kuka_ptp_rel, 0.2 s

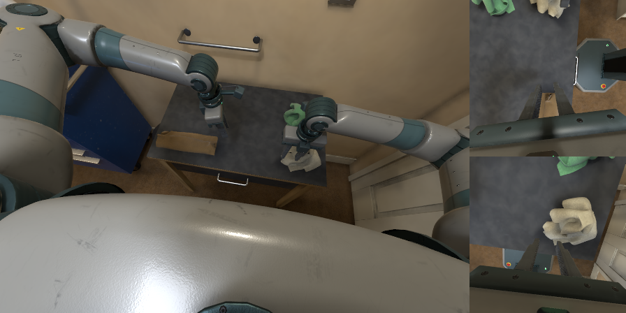R joints 58 41 -83 128 62 -92 86, 429 -164 849, 0 1 -100, -2 -100 -1, 43. L joints 84 37 -104 126 74 -69 11, 469 101 912, 3 -17 -99, -99 -17 0, 30. Torso joints 770. Base. Camera 115 9 1472, 41 6 -91, 15 -99 0

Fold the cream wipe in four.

R: PTP_REL {A1 1.16, A2 -0.10, A3 -1.68, A4 -0.39, A5 0.21, A6 1.17, A7 -7.47}
L: PTP_REL {A1 0.05, A2 0.02, A3 0.03, A4 0.02, A5 0.07, A6 -0.02, A7 -0.01}
